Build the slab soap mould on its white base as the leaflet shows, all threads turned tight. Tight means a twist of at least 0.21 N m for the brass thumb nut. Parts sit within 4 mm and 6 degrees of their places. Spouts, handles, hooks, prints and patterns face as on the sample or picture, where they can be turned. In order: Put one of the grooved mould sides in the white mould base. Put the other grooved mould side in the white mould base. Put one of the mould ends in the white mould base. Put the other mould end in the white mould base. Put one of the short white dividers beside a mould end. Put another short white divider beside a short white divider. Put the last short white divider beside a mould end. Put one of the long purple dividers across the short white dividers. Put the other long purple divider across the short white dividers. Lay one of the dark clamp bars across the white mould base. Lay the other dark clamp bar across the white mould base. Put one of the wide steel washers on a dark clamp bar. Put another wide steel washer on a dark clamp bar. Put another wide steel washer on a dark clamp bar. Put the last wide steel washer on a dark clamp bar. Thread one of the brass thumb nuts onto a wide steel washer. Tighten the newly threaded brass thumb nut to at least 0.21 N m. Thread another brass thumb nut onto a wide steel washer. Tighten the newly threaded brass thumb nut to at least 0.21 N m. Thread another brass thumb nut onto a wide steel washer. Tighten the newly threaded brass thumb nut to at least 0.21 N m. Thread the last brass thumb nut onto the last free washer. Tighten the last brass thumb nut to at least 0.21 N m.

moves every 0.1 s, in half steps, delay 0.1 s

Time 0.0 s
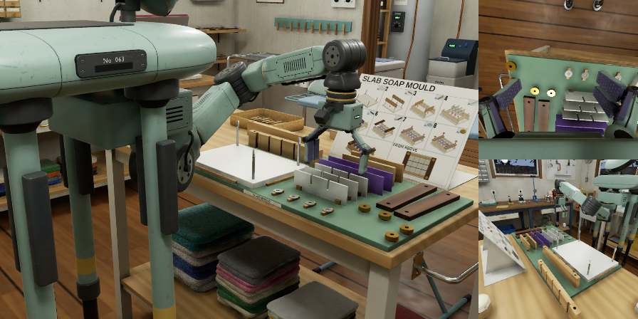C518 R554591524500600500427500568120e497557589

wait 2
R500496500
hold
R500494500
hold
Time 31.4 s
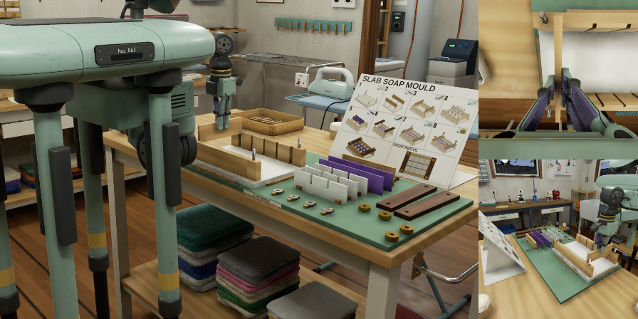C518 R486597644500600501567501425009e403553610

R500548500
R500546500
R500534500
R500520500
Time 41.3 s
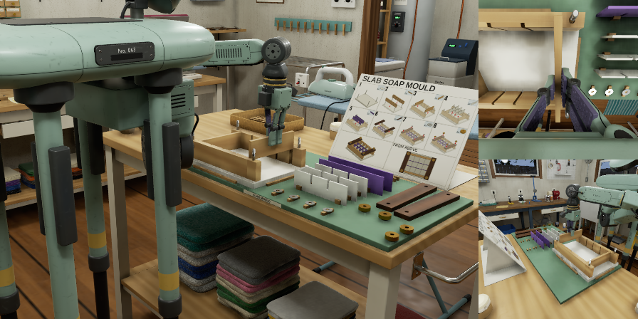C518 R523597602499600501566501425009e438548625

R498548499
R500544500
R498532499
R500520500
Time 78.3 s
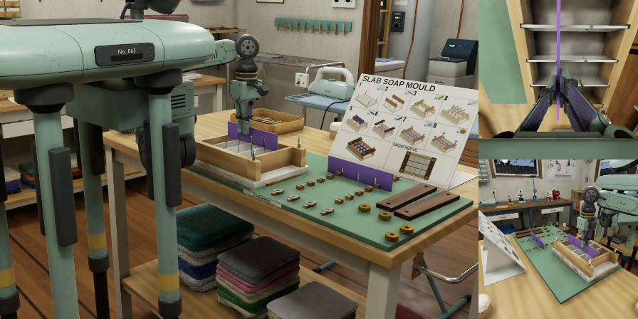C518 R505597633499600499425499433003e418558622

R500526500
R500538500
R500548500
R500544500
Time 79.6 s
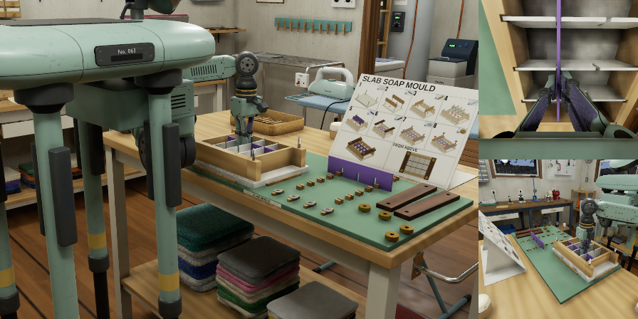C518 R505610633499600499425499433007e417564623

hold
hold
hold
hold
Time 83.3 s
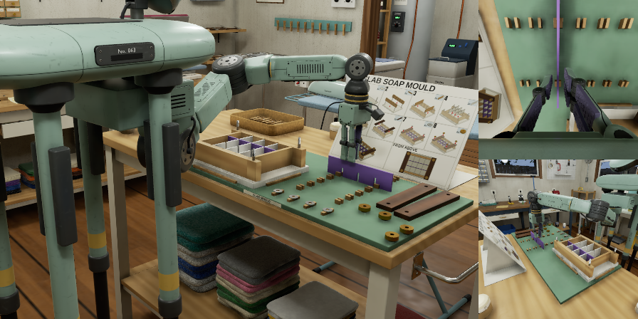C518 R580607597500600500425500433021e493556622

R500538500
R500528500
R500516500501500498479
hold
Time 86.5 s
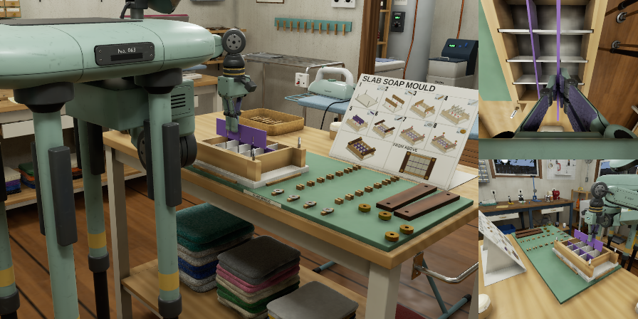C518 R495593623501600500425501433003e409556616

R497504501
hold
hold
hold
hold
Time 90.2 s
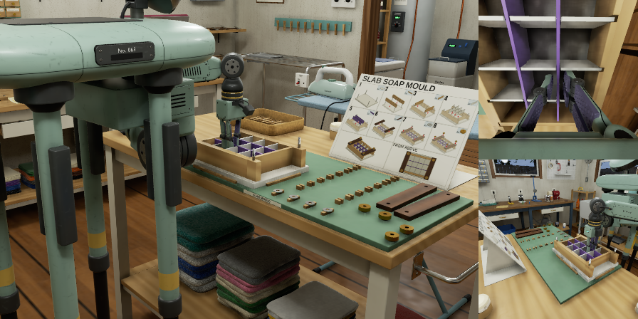C518 R495610624500600500425500433018e406564617

R500482500
R503456499
R509434494500498500500
R529422483500490500500
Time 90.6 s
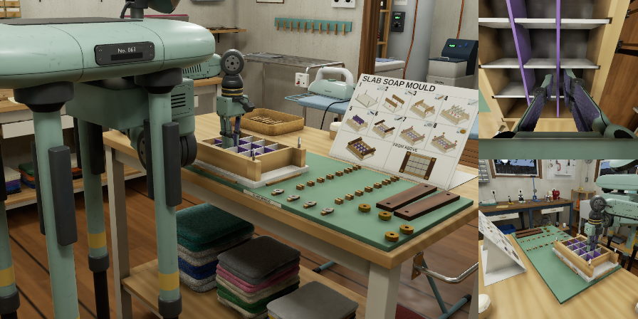C518 R495608624500600500425500433018e406562616

R553424472500478500540
R582448455500468500540
R604472442500460500540e599450526
R618490435500454500536e620480542
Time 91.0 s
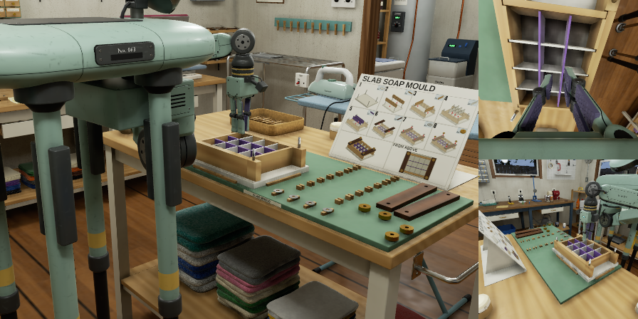C518 R505592618500600500435500424024e416550617

R621498434498452499500e634502546
R624502433499452497500e643510539
R622502432501452498500e642506525
R621502434501452498500e641508512
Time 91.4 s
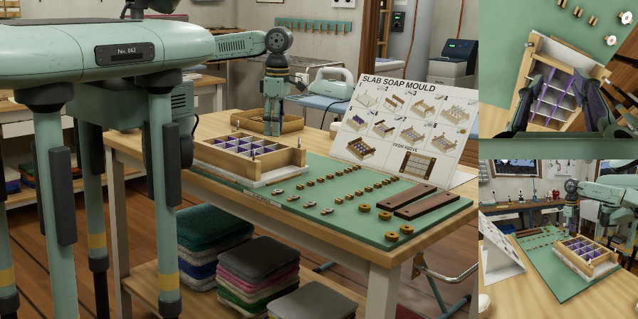C518 R526590606499600500459500409053e443548626

R621500434499452497500e638498494
R621500434499452497500e638508487
R624502433501452498500e637504472
R624506433501452498500e631498459
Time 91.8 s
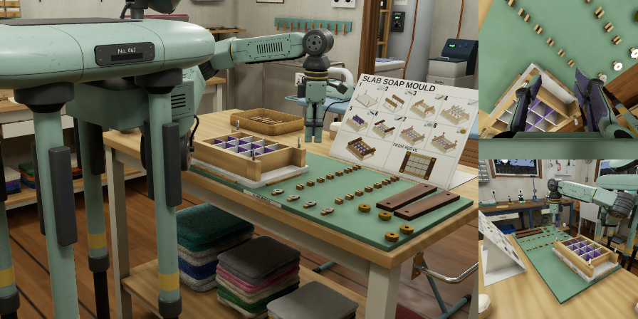C518 R553590591500600500496500400059e472548625

R624510433499452497500e628510453
R620526436499452497500e620524450
R622550437499452497500e616528442
R623570435501452498500
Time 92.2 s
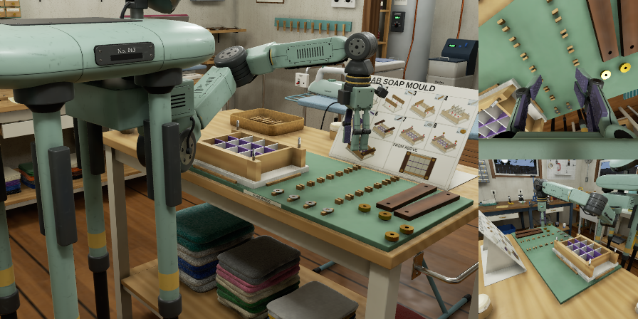C518 R578592577499600500530500404059e499550616

R617580436501456498500
R602580446501460498500
R588574456499466497500
R556550474500478496500
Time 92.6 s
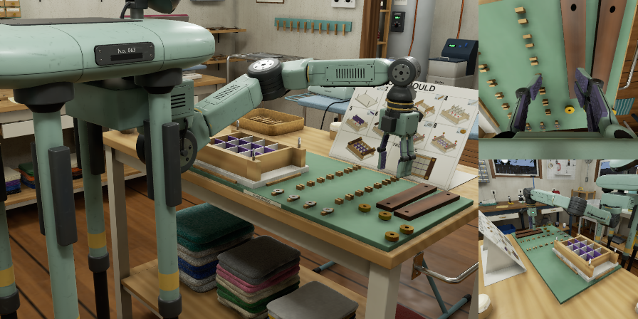C518 R602607564498600500558501418059e521556601

R529528487502488497500
R511510497
hold
hold
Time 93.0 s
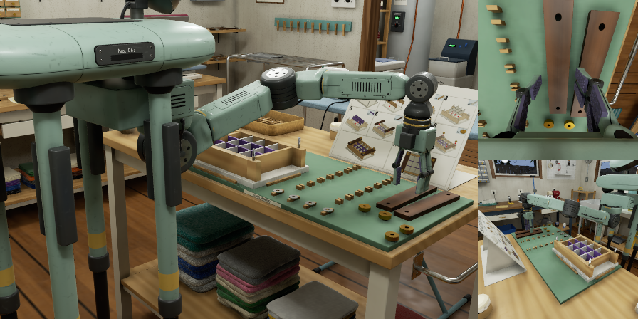C518 R609613560500600501567501425059e527560595

R499502502
hold
hold
hold
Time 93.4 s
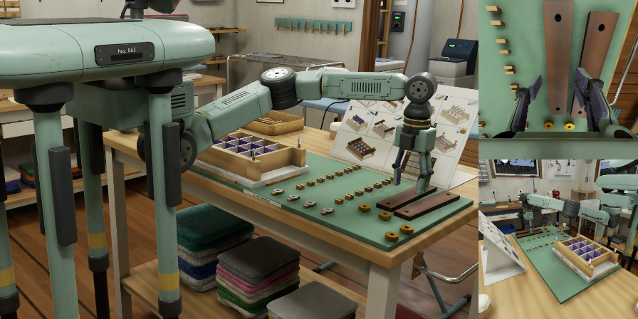C518 R609614560500600501567500425059e527560595

R506500506500500500491
R513502513
R526504526
R534506536
R531510533
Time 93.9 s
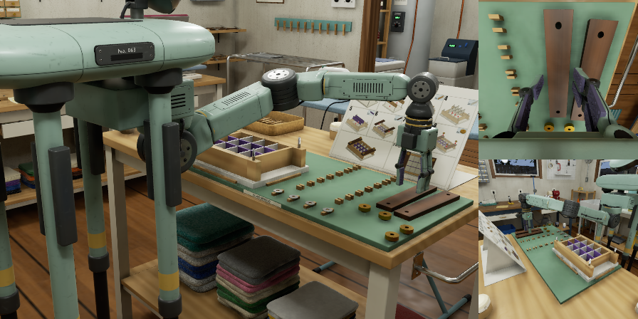C518 R612614562500600501566500425050e528561594

R521512520
R509514508
R503514502
R500516500
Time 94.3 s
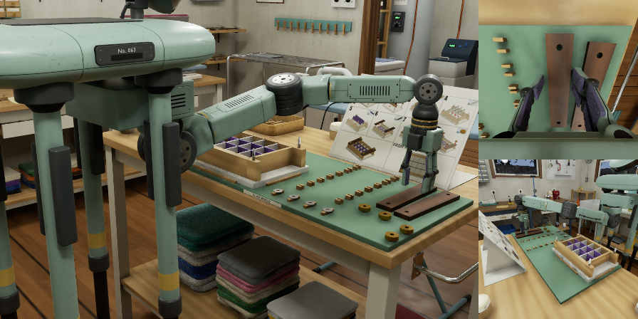C518 R617616567500600500566500425050e530564592

R500516500
R499514502
R499510502500500500482
hold
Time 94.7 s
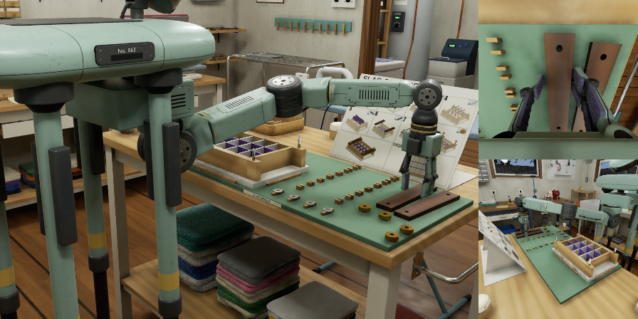C518 R617619567500600501566500425050e530565593

hold
hold
hold
hold
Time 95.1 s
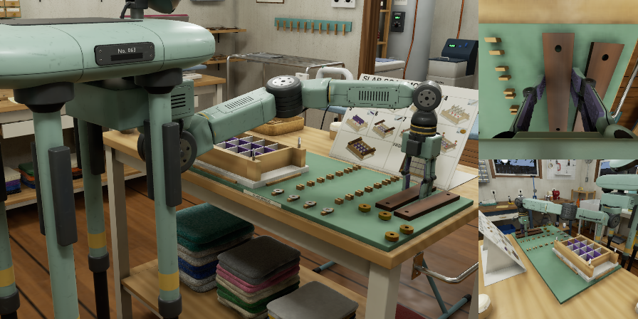C518 R617620567500600501567500425043e530565593

hold
R500492500
R496480502
R484456511
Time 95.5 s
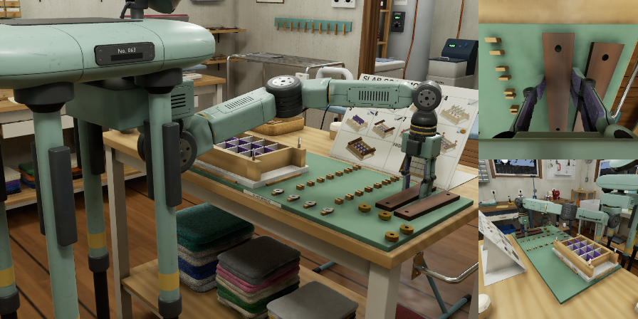C518 R617620567500600501567500425043e530565593

R466432524
R438412544
R412406558
R394408573
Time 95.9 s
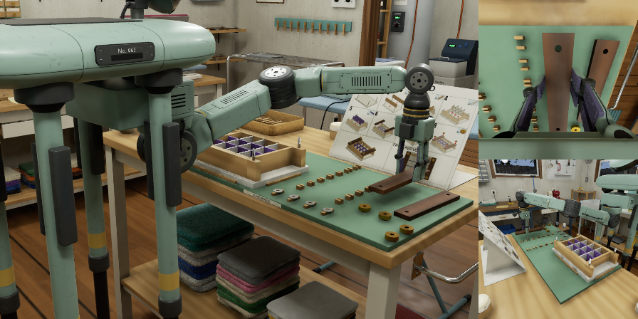C518 R612610571501600501566500425043e524558598

R386416577
R383440578498500503500
R386468577
R385488579
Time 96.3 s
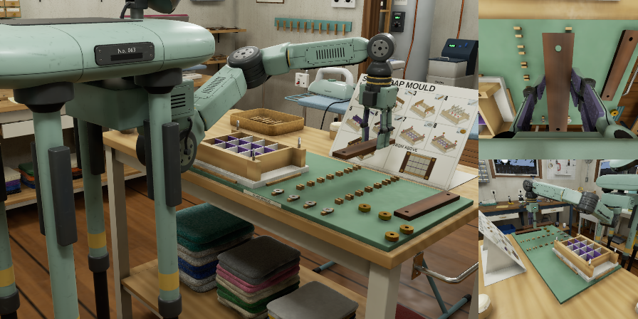C518 R588591587501600501566500425043e503548612

R385496579e385504553
R385500579
R388502579
R385500579
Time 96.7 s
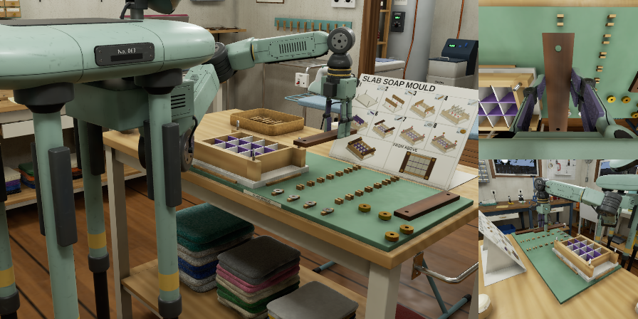C518 R565589603501600500566500425043e479548623

R383500578
R385500579
R386502577
R388502579
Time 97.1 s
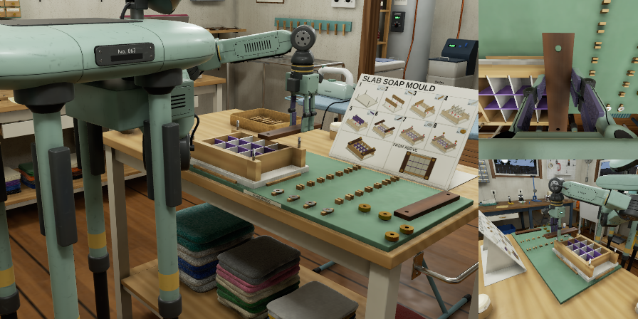C518 R542589619501600500566500425043e454550628

R385500579e397530495
R385500579
R385500579
R388500579e409496465
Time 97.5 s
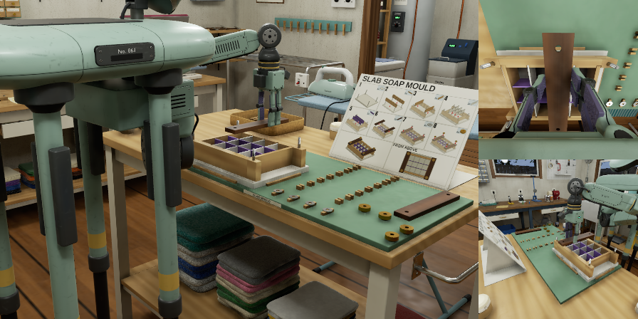C518 R519589635501600500566500425043e432556627

R389500577e417492460
R403502565
R421506555
R450510535e471506487
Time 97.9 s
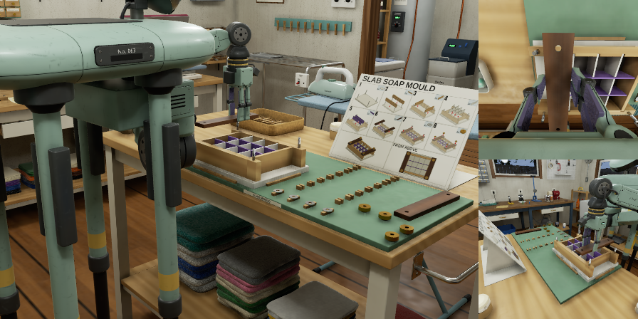C518 R497590650501600500566499425043e416557620

R475514517e483496489
R491510506e493492493
hold
hold
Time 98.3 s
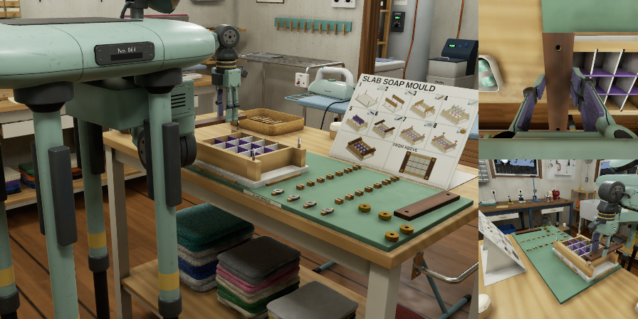C518 R490592655500600500566500425043e411557618

hold
hold
R500500500
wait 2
R500502500
R498504499502500501500
R498506499
R500508500
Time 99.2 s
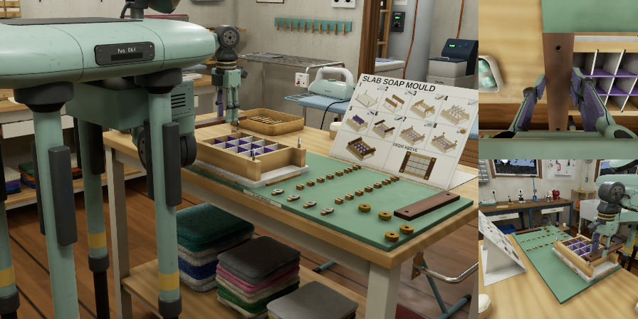C518 R490593655500600500566500425043e411557618

R500510500
R500514500
R500514500
R500516500
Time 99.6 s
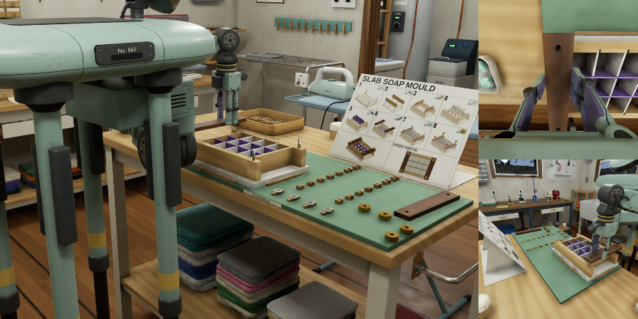C518 R490594655500600501566501425043e411558618

R500514500
R500512500
R500510500
R500508500
